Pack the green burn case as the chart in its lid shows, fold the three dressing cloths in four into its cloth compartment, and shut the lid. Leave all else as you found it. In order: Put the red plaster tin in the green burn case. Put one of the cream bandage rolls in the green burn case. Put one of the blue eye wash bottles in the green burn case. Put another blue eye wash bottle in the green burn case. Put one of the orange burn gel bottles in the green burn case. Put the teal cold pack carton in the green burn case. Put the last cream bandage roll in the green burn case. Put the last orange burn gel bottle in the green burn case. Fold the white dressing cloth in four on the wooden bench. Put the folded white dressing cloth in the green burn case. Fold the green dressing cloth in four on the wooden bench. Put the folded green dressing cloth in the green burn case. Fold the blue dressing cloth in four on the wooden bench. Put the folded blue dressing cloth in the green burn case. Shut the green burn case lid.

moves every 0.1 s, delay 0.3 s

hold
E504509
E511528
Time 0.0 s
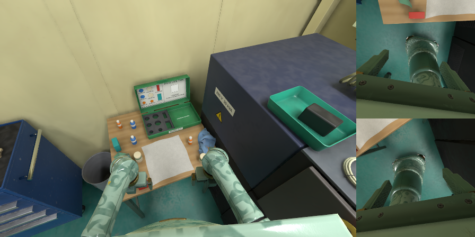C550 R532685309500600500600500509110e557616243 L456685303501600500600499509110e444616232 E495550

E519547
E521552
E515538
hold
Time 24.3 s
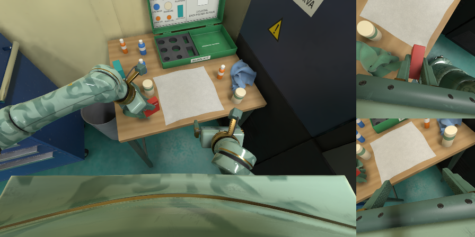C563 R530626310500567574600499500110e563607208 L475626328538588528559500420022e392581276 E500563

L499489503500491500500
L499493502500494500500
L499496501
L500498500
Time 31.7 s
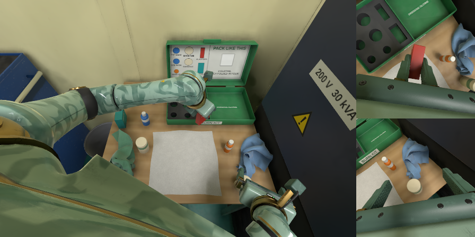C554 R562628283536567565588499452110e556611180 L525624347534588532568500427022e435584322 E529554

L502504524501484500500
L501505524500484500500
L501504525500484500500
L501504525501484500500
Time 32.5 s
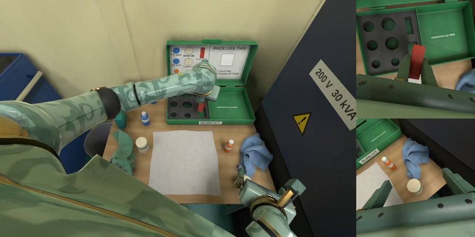C554 R562628283536567565588499452110e556611180 L527629368516588544594500466022e449584323 E529554

L501509523501491499500
L500511522501493499500
L500512523500494500500
L500512523500495500500
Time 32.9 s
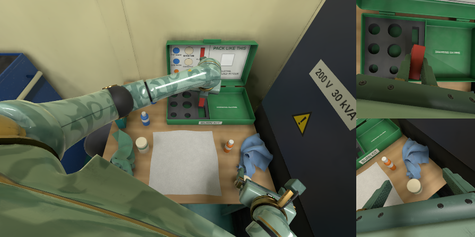C554 R562628283536567565588499452110e556611180 L528632378507589546599501484022e458583323 E529554

L501512522501496500500
L500511519501496500500
L500509517501496499500
L500507513500497499500
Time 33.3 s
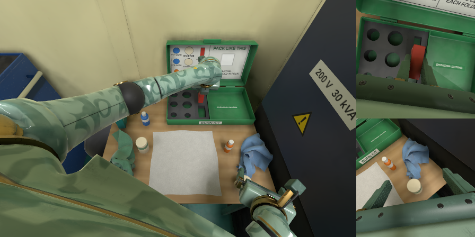C554 R562628283536567565588499452110e556611180 L528637388502589546600500494022e466580323 E529554

L500504508500499500500
L500501504
hold
L500499500
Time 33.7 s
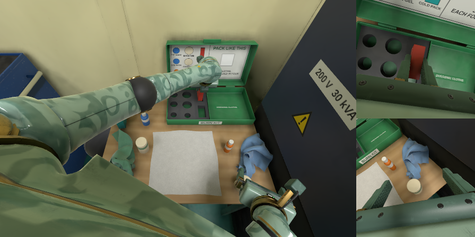C554 R562628283536567565588499452110e556611180 L528641396500588547600500500022e476574323 E529554

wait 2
L500500500
L501501501
L502503502
L503504503
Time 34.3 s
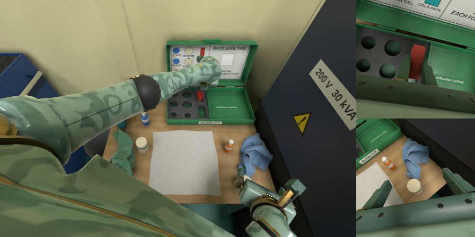C554 R562628283536567565588499452110e556611180 L528642396500588547600500500022e477574323 E529554

L504504503
L503504502
L501502501e524486492
Le521487492
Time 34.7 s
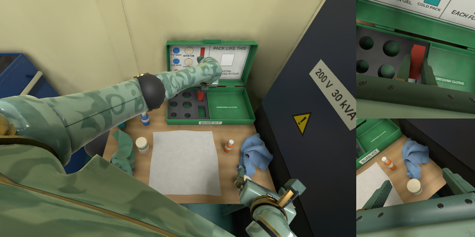C554 R562628283536567565588499452110e556611180 L528643397500588547600500500022e481572322 E529554

hold
hold
hold
hold
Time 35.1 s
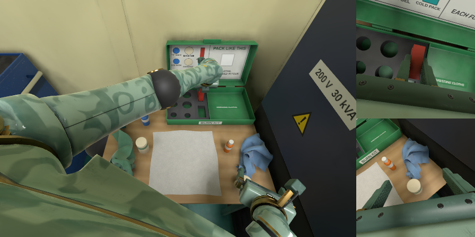C554 R562628283536567565588499452110e556611180 L529644398500588547600500500022e491566318 E529554

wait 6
L500499499e481511508
L498498496e462521514
L495496493e458523513
L493494490e463518509
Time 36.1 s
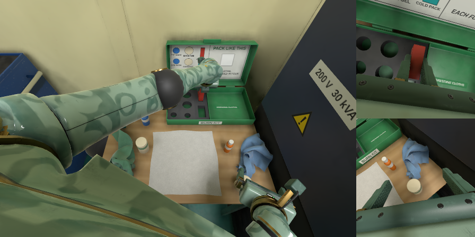C554 R562628283536567565588499452110e556611180 L529644398500588547600500500022e491566318 E529554

L493494489
L494494489
L495496491
L497497494
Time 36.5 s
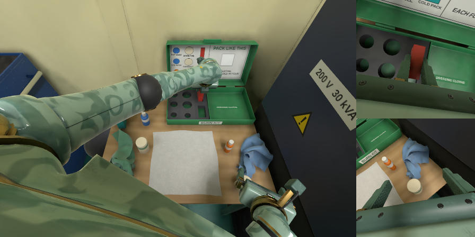C554 R562628283536567565588499452110e556611180 L528643395500588547600500500022e476574323 E529554

L498499497
hold
hold
hold
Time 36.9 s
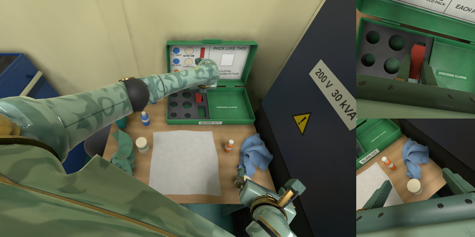C554 R562628283536567565588499452110e556611180 L526641392500588547600500500022e469577324 E529554

B504500500
B511500500
B517500500
B518500500
B514500499
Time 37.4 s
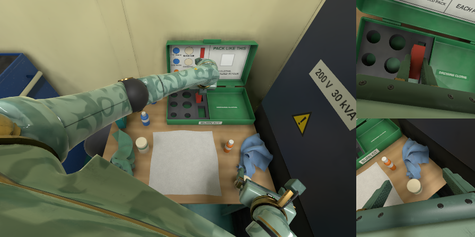C554 R562628283536567565588499452110e556611180 L526641392500588547600500500022e468578324 E529554

hold
hold
hold
hold
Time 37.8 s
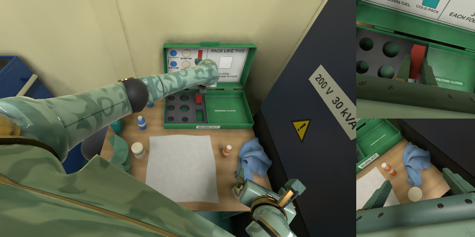C554 R562628283536567565588499452110e555611179 L525642391500588547600500500022e468577323 E529554

hold
L500500500
L500501500
L500503501
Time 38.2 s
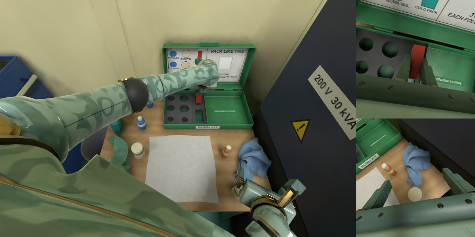C554 R562628283536567565588499452110e556611180 L525641392500588547600500500022e468578324 E529554

L500505501
L501506501
L500506501
L500505500
